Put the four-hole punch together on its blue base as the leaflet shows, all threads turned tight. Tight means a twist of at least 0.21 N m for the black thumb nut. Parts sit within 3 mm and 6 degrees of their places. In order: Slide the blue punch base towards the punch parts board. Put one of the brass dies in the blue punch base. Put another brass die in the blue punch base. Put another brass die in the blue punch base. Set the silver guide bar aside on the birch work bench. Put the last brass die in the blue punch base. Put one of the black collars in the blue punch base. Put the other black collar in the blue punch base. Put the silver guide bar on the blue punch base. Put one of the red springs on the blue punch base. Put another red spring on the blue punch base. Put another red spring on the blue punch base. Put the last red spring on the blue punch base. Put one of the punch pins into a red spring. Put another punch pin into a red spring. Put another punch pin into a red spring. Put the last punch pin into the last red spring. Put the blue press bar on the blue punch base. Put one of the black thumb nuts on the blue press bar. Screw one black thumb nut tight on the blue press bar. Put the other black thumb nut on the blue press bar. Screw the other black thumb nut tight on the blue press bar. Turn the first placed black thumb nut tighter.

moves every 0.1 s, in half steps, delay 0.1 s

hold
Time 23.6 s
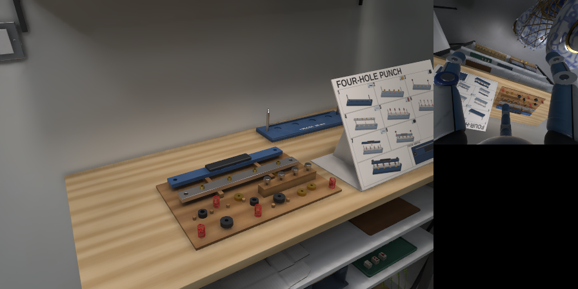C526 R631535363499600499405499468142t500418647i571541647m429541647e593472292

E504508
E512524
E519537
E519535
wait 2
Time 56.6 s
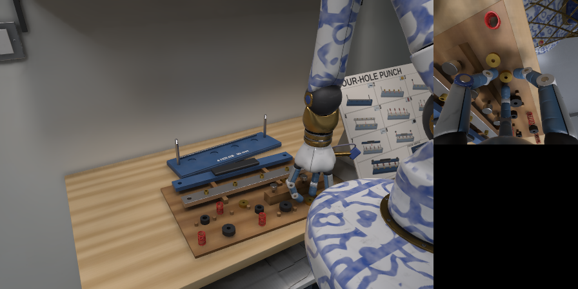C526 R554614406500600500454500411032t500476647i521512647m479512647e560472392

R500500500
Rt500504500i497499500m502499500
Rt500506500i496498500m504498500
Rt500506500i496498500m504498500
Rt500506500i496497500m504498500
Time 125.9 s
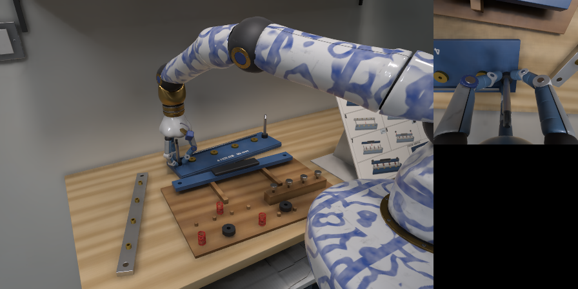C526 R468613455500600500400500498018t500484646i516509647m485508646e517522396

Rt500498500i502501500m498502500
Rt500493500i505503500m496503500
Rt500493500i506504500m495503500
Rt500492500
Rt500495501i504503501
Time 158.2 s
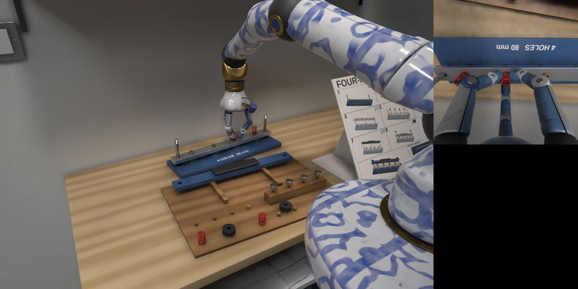C526 R512605482500600500400500498016t500485647i514508646m486508646e537511411

Rm496502500
hold
hold
R500492500i501500500
R500478500
R501462496
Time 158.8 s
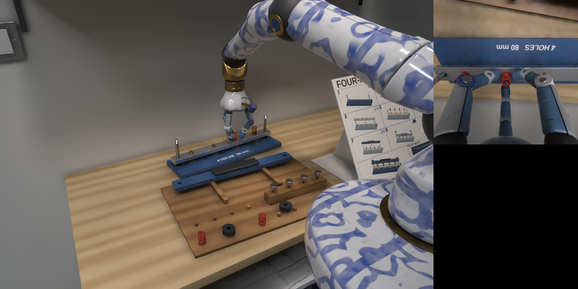C526 R512604482500600500400500498026t500479647i518511647m482510646e537511411

R501448492m500500501e496468483
R502444473
R506448446
R508458424
R510472409
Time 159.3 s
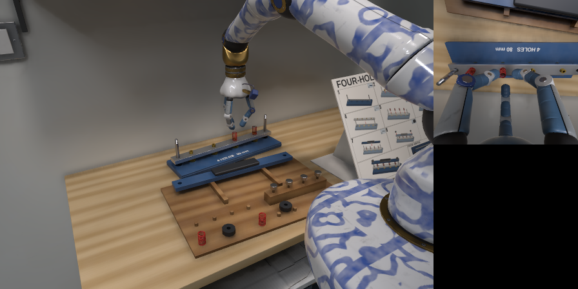C526 R512592475499600500400499498026t500479647i518511647m482510647e536498404

R509484400
R508494396
R509500394
R510506397499498497500e505454438
R511510395e506460440
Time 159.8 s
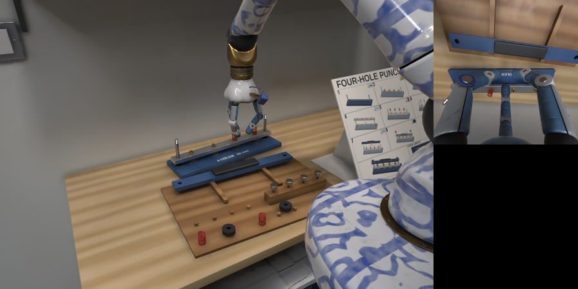C526 R515588449499600501400499498026t500479647i518511647m482510647e538479386

R508512396e510464446
R510514397e511470451
R510518399
R508520398
R510522399
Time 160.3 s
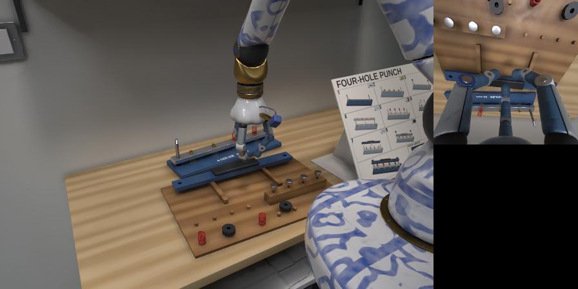C526 R518592421500600501400500497026t500479647i518511647m482510647e541469371

R509526400
R508526409
R507526421498498499500
R507526434
R504528452
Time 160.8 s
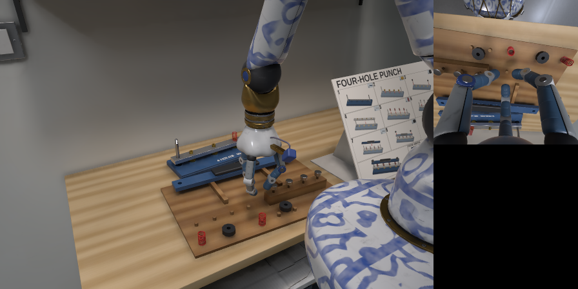C526 R520599395500600501400500496026t500479647i518511647m482510647e543465362

R502528473
R503522488
R501510496
hold
hold
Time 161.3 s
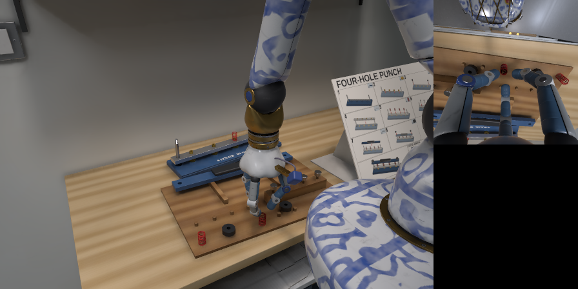C526 R521605388500600500400500496026t500479647i518511647m482510647e540467363

R503512503
R507524503
R506528502
R502528501
R500524500
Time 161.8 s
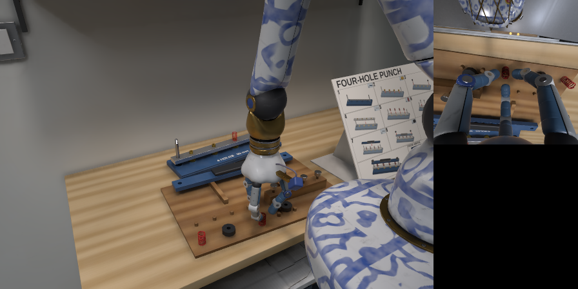C526 R522609389500600500400500496026t500479647i518511647m482510647e538470366

R500516500
R502508501
hold
hold
Rt500503500i498499500m503498500
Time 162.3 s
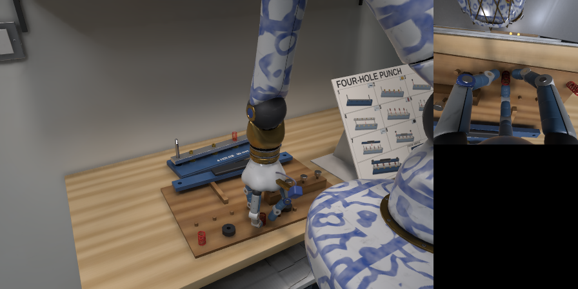C526 R522613389500600500400500496026t500479647i518511647m482510647e536472370

Rt500506500i496498500m505497500
Rm505497500
Rt500506500i496497500m506497500
Rt500506500i496497500m506497500
Rt500506500i496497500m506497500
Rt500503498i496498498m504498497
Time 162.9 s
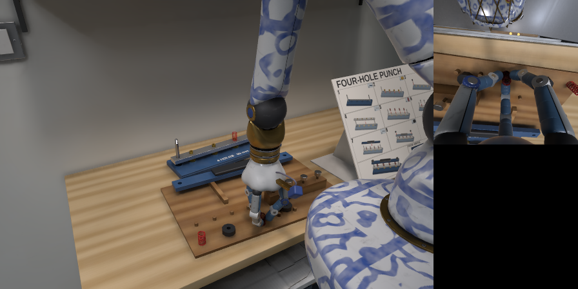C526 R522613389500600500400500496014t500486647i514508647m488507648e536472370

Rt500507496i491495495m509495494
Rt500510493i486492491m514492490
Rt500511494m515492491
hold
hold
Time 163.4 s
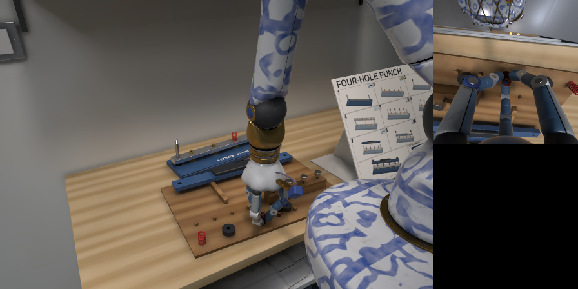C526 R522613389500600500400500496011t500487646i513507646m489506647e536472370

R500486500
R499474504
R493470517e509486478
R487470538e506492485
R481474559e502500501
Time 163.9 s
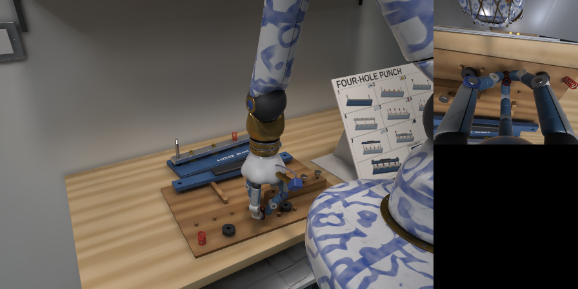C526 R522608390500600500400500496011t500488646i513507646m489506647e538470367

R477476575e497508514
R473478586500502500500e491514522
R471480592e486520529
R469482595
R469484595
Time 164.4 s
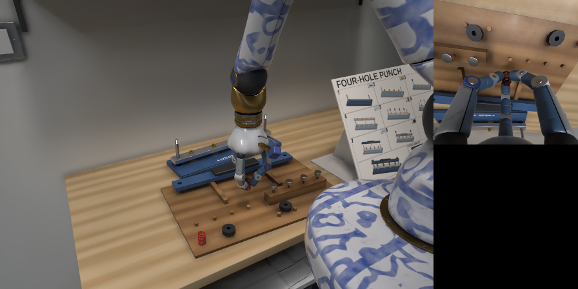C526 R516602408500600500400500497011t500488646i513507646m489506647e536472371

R469486595
R469486595
R468486597
R469488595
R468490597502502501500e482552547
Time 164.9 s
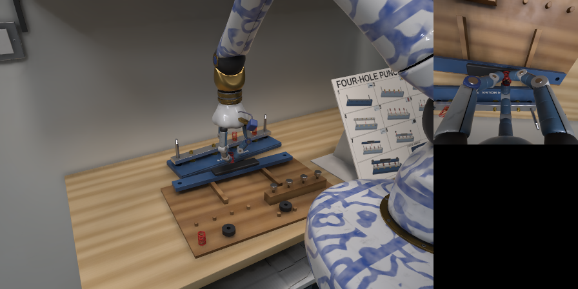C526 R506598437501600499400501497011t500488646i513507646m489506647e532481382

R469492595e484558547
R471496592e490562552
R473498586501500503500e495564552
R475502574
R479508558
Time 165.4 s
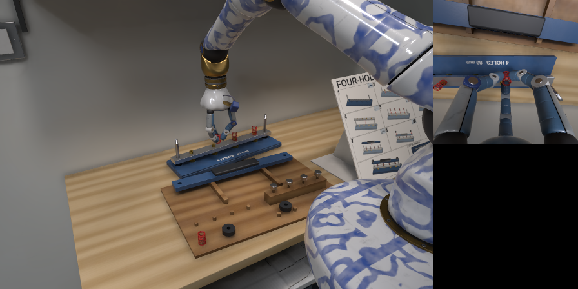C526 R498596462501600499400501498011t500488646i513507646m489506647e529498396

R485516537
R493522519
R497516507
hold
hold
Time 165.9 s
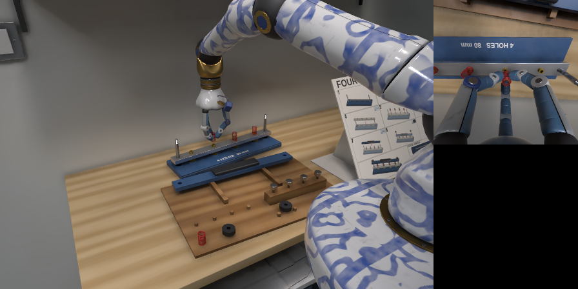C526 R494600471501600500400500498011t500488646i513507646m489506647e529509403

hold
R502508501
R504514501
R504516501
R502514501
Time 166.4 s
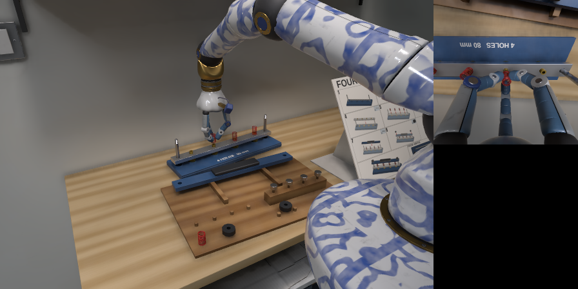C526 R495601472500600500400500498011t500488646i513507646m489506647e529510404

R500514500
R498514499
R498512499
Rt500509496i489494494m512494493
Rt500507497i491495496m510495495
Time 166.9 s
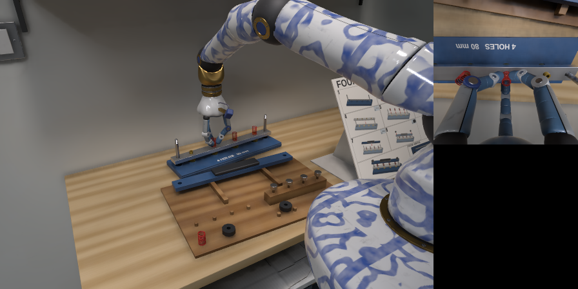C526 R495605472500600500400500498011t500487646i513507646m489506647e528512404

hold
Rt500506497i493496496m507496496
Rt500502499i497499499m503499499
Rt500499500i500500499m499500500
Rt500499500i501500500m499501500
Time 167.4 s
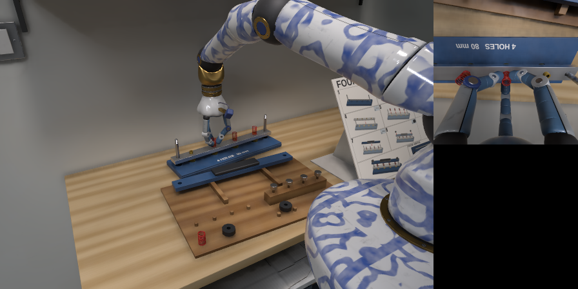C526 R495605472500600500400500498012t500487647i513508646m488506647e528512404

Rt500498500i501501500m499501500
Rt500498500i502501500m498501500
Rt500494500i505503500m494503500
Rm495503500
Ri503501501
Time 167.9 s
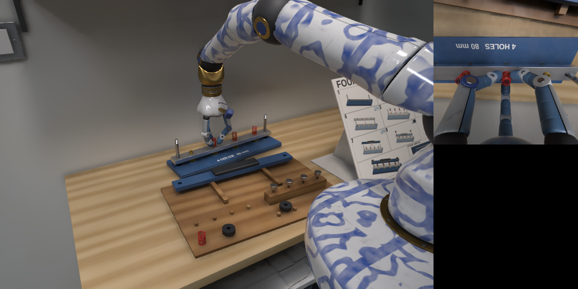C526 R495605472500600500400500498019t500483647i516509646m485508647e528512404

Ri500500501
R500498500i499500500
R500486500
R501470498
R500456489
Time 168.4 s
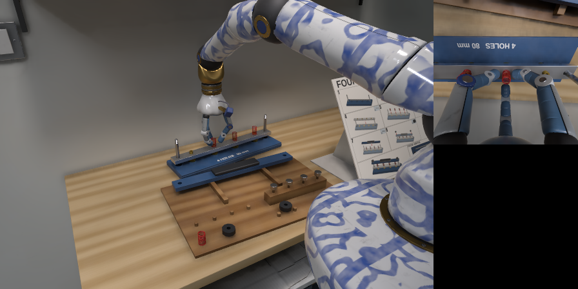C526 R495604472500600500400500498026t500479647i518511647m482510647e528511404

R499450476
R496456451
R494466427
R494478410
R494486401e493438431
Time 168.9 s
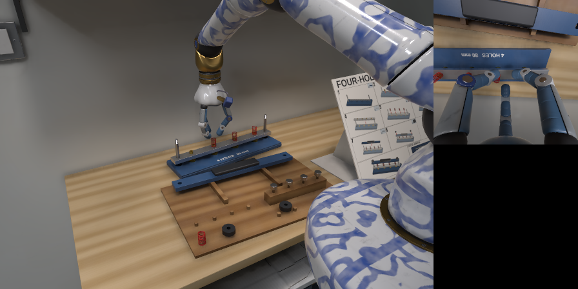C526 R494592459500600500400500498026t500479647i518511646m482510647e529497396

R493494396
R492498394
R491502396
R491504396
R491508396498498499500
